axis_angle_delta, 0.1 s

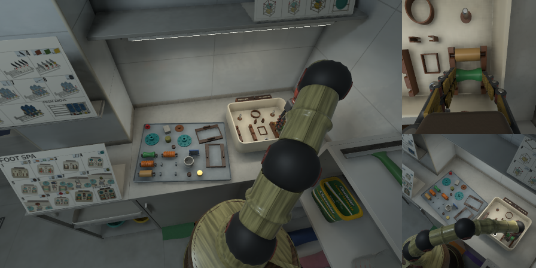R 345 -609 915, 0 0 -100, -41 -91 0, 59. Base. Camera 37 143 1738, 50 -32 -81, -54 -84 0

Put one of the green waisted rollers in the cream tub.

position: 0.0 0.0 -0.3; gripper: 4.9
